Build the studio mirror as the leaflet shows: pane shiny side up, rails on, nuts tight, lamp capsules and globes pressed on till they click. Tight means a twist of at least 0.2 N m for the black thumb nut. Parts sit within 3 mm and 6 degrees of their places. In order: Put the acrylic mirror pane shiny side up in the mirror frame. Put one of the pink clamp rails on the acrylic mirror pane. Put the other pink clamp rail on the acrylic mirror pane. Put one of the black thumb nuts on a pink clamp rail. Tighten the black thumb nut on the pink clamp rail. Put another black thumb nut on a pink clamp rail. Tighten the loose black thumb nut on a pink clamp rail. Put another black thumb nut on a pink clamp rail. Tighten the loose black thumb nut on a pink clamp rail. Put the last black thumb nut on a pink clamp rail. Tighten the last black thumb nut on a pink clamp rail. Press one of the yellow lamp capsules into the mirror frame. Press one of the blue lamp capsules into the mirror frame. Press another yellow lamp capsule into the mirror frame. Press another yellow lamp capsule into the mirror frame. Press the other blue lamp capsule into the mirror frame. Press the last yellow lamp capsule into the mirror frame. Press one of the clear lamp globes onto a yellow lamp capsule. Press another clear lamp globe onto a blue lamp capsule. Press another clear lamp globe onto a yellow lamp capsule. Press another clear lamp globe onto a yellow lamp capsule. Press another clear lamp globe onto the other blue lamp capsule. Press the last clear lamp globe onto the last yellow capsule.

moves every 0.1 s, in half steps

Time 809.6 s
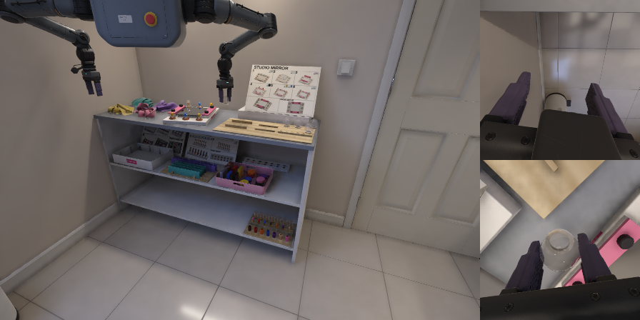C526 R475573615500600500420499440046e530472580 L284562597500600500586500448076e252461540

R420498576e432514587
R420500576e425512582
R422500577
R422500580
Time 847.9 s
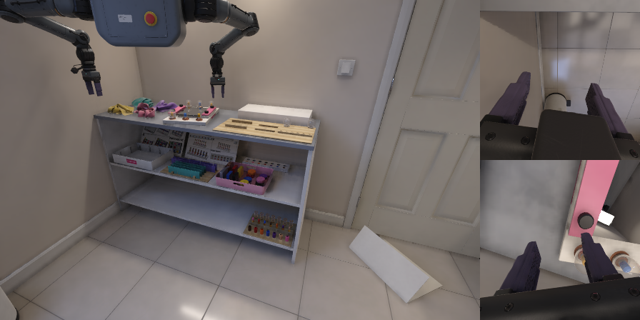C526 R463573644500600501403500477055e509468604 L284562597500600500586500448076e252461540

R574502415499508502500e583488431
R577502418499508502500
R578500420498510499500
R580500422498510499500
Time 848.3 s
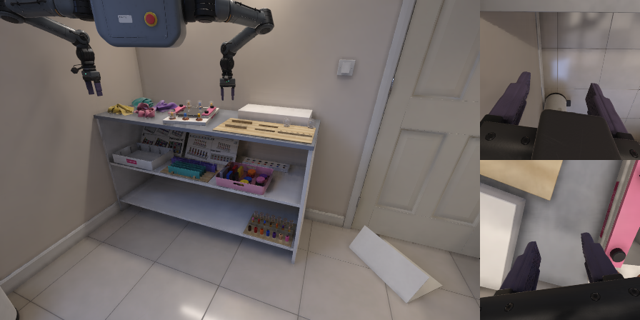C526 R480573626500600500401500484055e526466587 L285562597500600500586500448076e252461540

R582500425500510500500
R588500427500510500500
R588502430499508502500
R590502431500508500500
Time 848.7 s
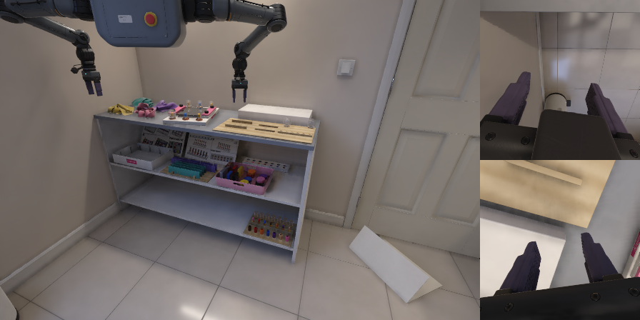C526 R499573611500600500400500491055e539465566 L284562597500600500586500448076e252461540

R590500434498510499500
R593500438500510500500
R595500442500510500500
R597500441500510500500
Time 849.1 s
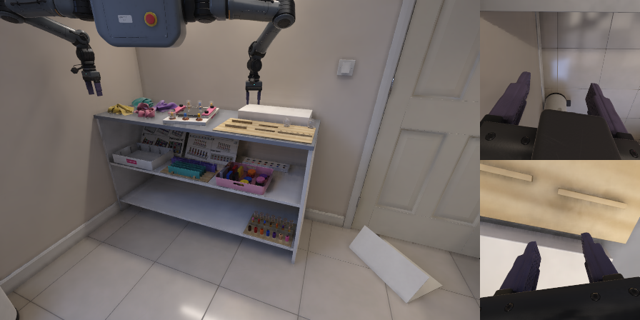C526 R520573597500600500400500499055e544462544 L285562597500600500586500448076e252461540

R597500449500510500500
R601500451500510500500e498496430
R602500452500508500500e494500439
R601500454500508500500e496498451
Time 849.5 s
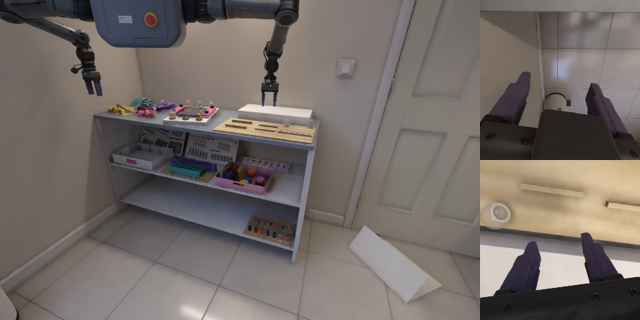C526 R543573586499600500400499506055e544461527 L284561597500600500586500448076e252462540

R599500460500510500500e496494468
R590504463498508499500e497498480
R578508469501506498500
R563522476501506498500
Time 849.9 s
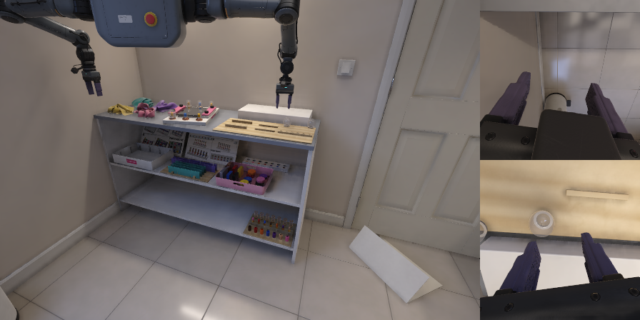C526 R560574580500600500401500511055e544460522 L284562597500600500586500448076e252461540

R551532480498506499500
R531534490
R513528495
R504516498
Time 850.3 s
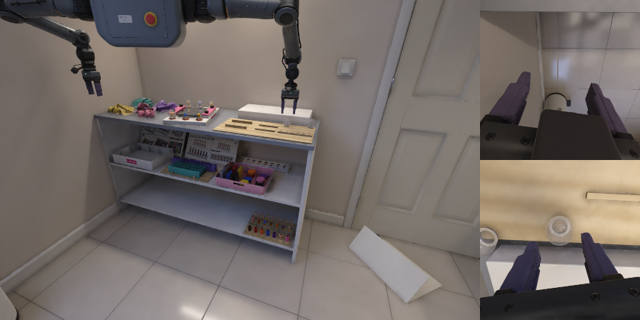C526 R567581577500600500401500513055e544461527 L284562597500600500586500448076e252461540

R500504500
hold
hold
R500518500
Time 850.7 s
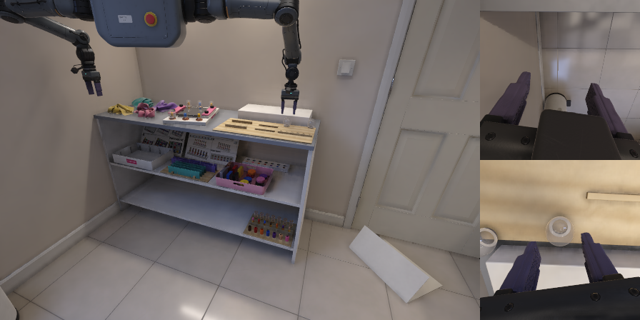C526 R567582577500600500401500513055e544461527 L285562597500600500586500448076e252461540

R500538500
R500552500
R500554500
R500544500
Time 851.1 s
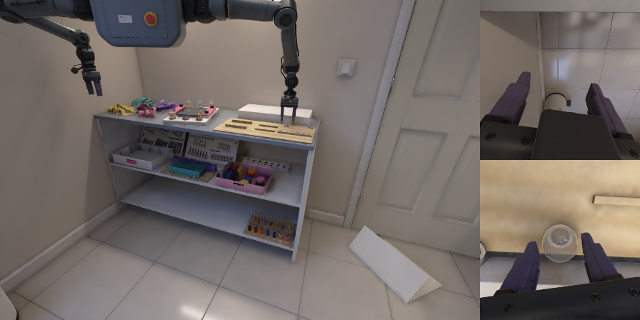C526 R567593577500600500401500513055e544463536 L284562597500600500586500448076e252461540

R500528500
R500514500
hold
hold
hold
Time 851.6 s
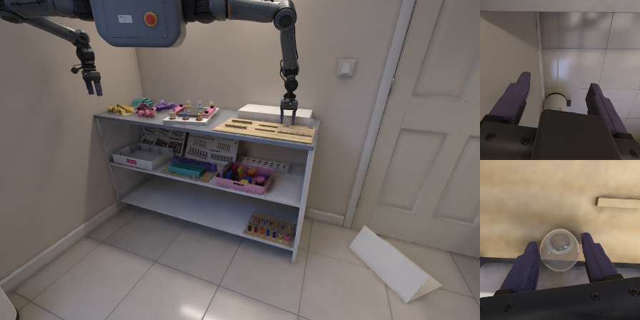C526 R567596577500600500401500513055e544464540 L284562597500600500586500448076e252461540

R500500500
R500500500500500500460
R500500500500500500460
R500500500500500500460
hold
hold
R500500500500500500460
R500500500500500500490
R500500500500500500490
R500500500500500500490
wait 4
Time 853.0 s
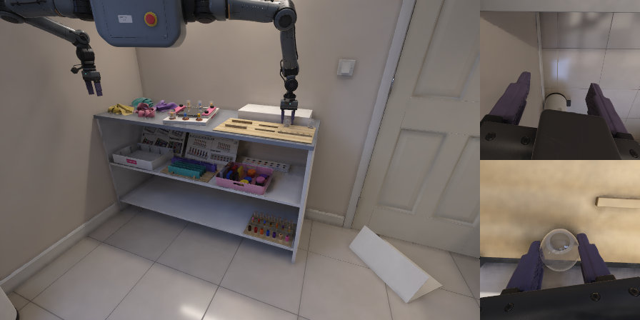C526 R567596577500600500401500513045e544464540 L284562597500600500586500448076e252461540

R500478500
R500454500
R501432498
R493420503
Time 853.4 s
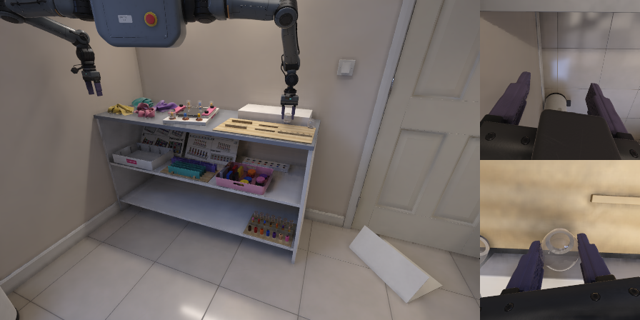C526 R567586577500600500401500513045e544462531 L284562597500600500586500448076e252461540

R476424510500496500500
R454440517500492500500
R431466525499488502500
R415488533499486502500
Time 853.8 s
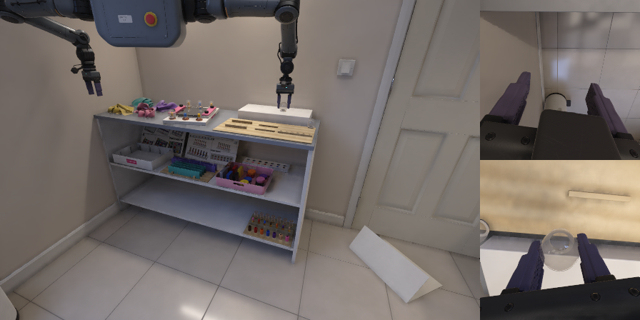C526 R560574579501600500400501509045e544459523 L285562597500600500586500448076e252461540

R402498539500484500500
R396500537500482500500
R393500535499482502500
R393500535499482502500
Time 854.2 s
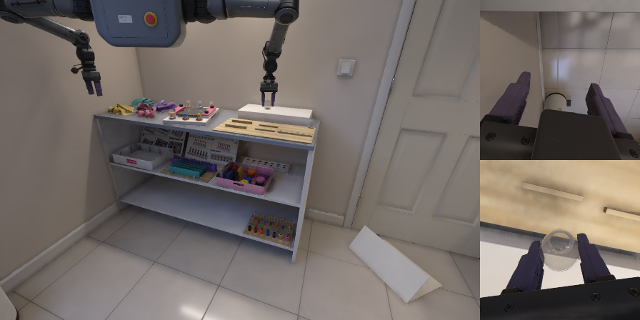C526 R535573588500600500400500495045e544460529 L284562597500600500586500448076e252461540

R393500530500482500500
R391500526500482500500
R391500523500480500500
R391500523502480501500
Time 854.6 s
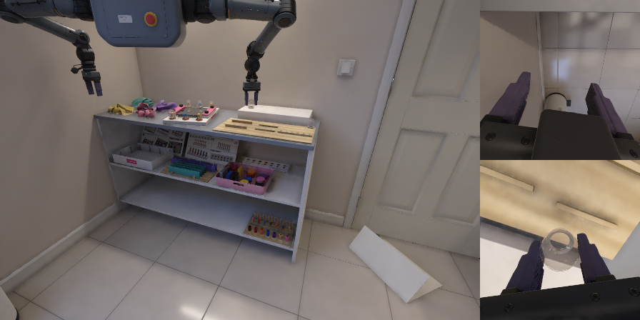C526 R511573594501600500402501480045e544462542 L284562597500600500586500448076e252461540

R389500519500482503500
R389500515499482502500
R389500512500482500500e471518600
R388500509500482500500
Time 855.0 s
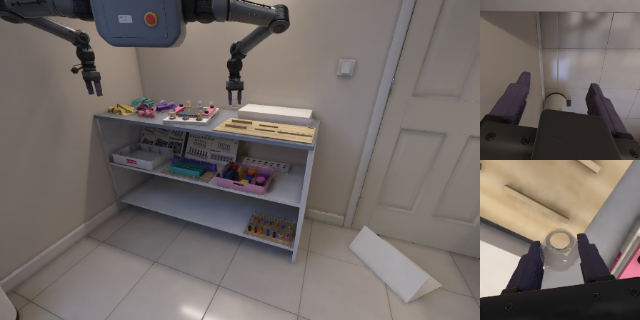C526 R490573597500600500405500469045e540467561 L284562597500600500586500448076e252461540

R389500508500482500500
R388500502500482500500
R386500498500482500500e427520610
R387500497500482500500e417518608
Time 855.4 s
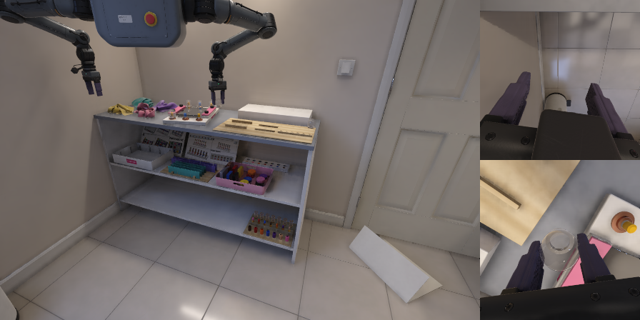C526 R462573597500600500411500454045e527472585 L285562597500600500586500448076e252461540

R390500496500482500500e409520598
R390500489499482502500e397522587
R392500487499482502500
R396500488500482500500e388514568
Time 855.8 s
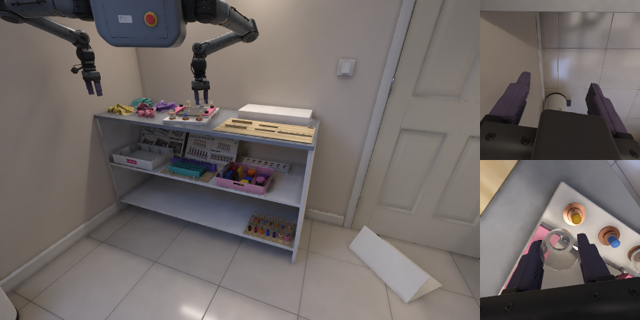C526 R438573595500600500418500443045e505477604 L284562597500600500586500448076e252461540

R410500488500484500500e396506554
R426504490500488500500e410496542
R438512491500490500500e421494532
R446520494500492500500e432506521
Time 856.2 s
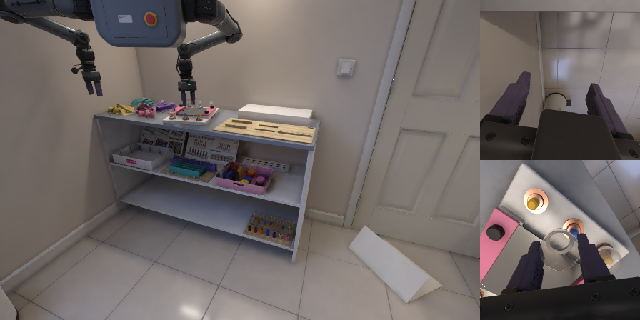C526 R420574593500600500425500434045e484477614 L285562597500600500586500448076e252461540

R465524495500496500500e460516508
R485524497499498502500e484516498
R497514500
R500506500
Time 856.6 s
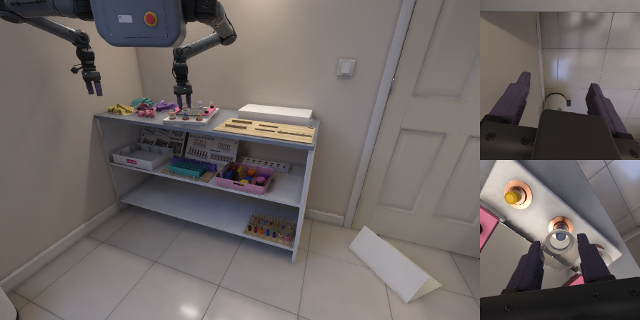C526 R415579592500600500426500433045e478480615 L285562597500600500586500448076e252461540

hold
hold
hold
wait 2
R498518499
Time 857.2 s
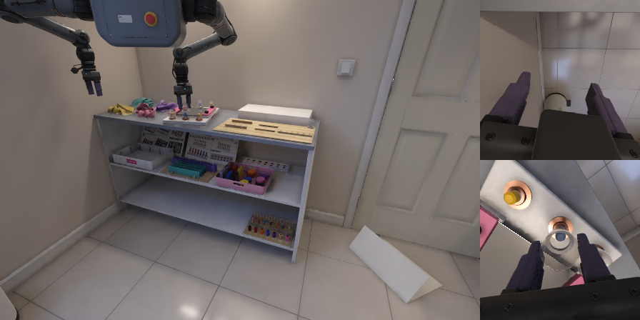C526 R415580592500600500426499433045e479480615 L284562597500600500586500448076e252461540

R498536499
R498538499
R500530500501496498500
R500520500502482501500
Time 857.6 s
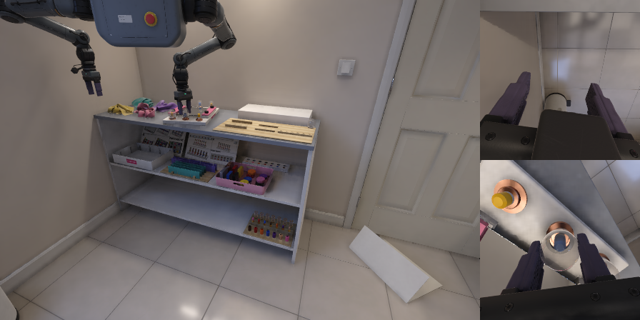C526 R415587592500600500428500431045e477485614 L284562597500600500586500448076e252461540

R498512499500470500500
R500506500500464500500
R500502500500462500500e491488506
R501502498500462500500
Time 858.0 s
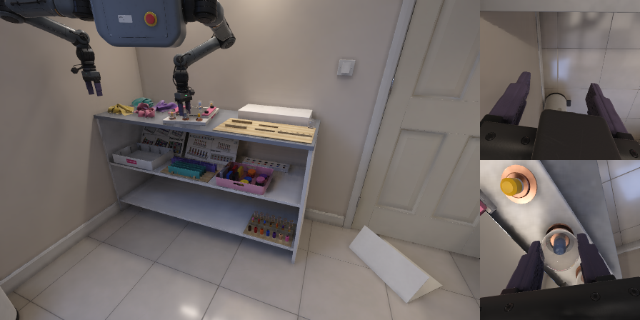C526 R415588592500600500450500414045e476484614 L284562597500600500586500448076e252461540

R500502500500464500500
R500502500500478500500
hold
hold
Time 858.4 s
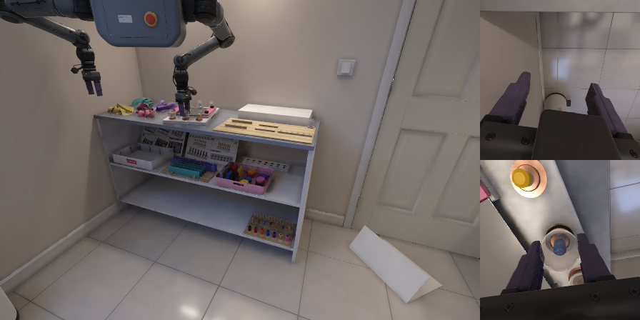C526 R415589592500600500462500408045e475483615 L284562597500600500586500448076e252461540

R500506500
R500512500
R500514500
R500514500
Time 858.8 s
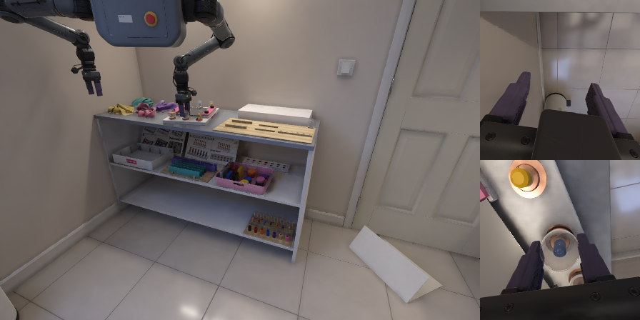C526 R415590592500600500462500408045e475484615 L285562598500600500586500448076e252461540

R500518500
R500522500
hold
hold
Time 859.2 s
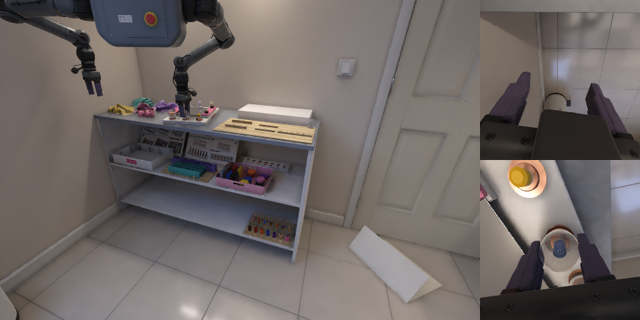C526 R415590592500600500462500407045e475484615 L285562598500600500586500448076e252461540

hold
R501510498
R501504498
R500500500
R500496500
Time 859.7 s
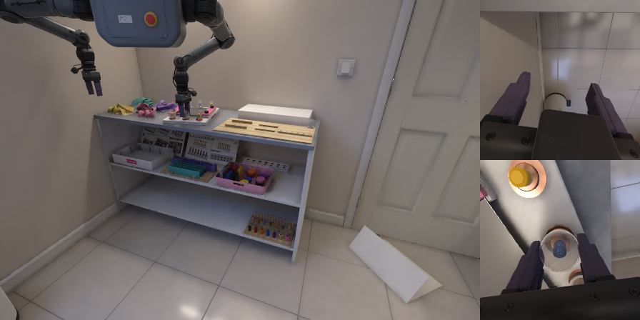C526 R415590592500600500462500408045e475484615 L284562597500600500586500448076e252461540

Re498492503
hold
hold
R500496500500500500510
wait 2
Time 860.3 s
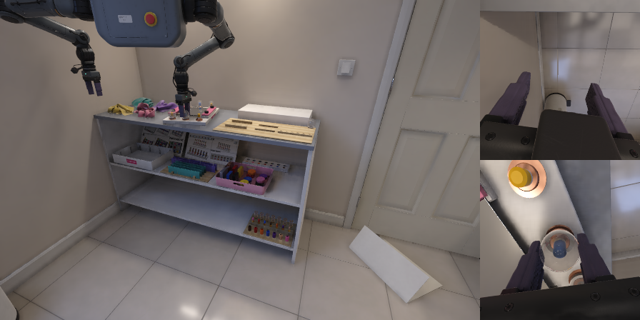C526 R415590592500600500462500408045e475483615 L284562597500600500586500448076e252461540

hold
hold
hold
hold
hold
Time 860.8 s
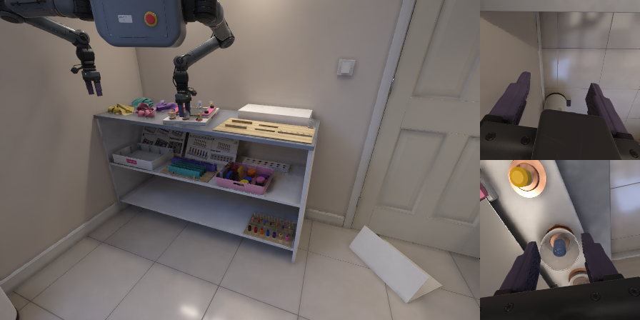C526 R415590592500600500462500408055e475483615 L284562597500600500586500448076e252461540

R503480500
R503458500
R507440500
R518432503
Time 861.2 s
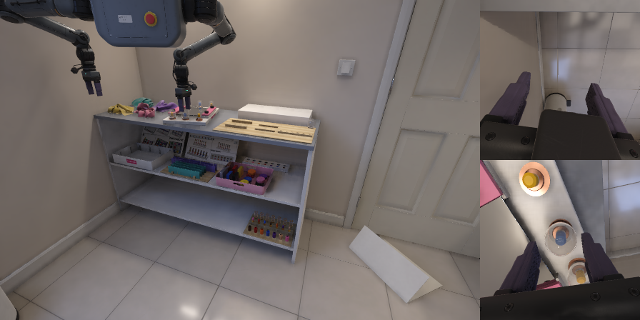C526 R416580592500600500462500408055e477478616 L284562597500600500586500448076e252461540

R543444505e543452498
R567466506e570458488
R587484505
R597496507
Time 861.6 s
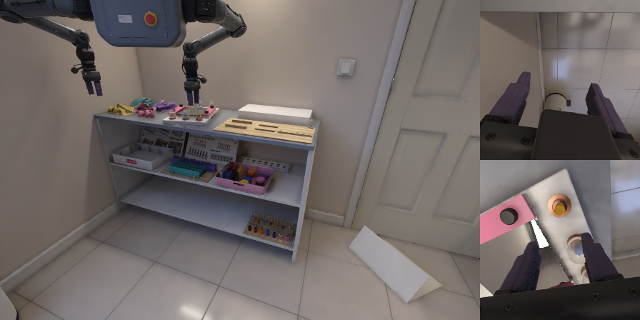C526 R432573593500600500462500408055e492470613 L284562597500600500586500448076e252461540

R605500508
R606500506
R606500506
R606500506e603494402
